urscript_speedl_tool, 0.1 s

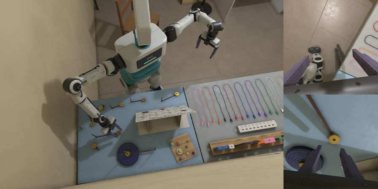R -253 1333 269, 35 92 -19, 45 1 89, 55. L 442 1128 865, 0 100 0, 68 0 -74, 128. Base. Camera 1395, -5 91 41, 100 5 0

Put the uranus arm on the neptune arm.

speedl(in_tool([0.010, 0.012, -0.004, 0.00, 0.00, 0.00]), a=5) # right
rq_move(146) # right
speedl(in_tool([0.000, 0.000, 0.000, 0.00, 0.00, 0.00]), a=5) # left
rq_move(0) # left
set_base([0.000, 0.000, 0.00])
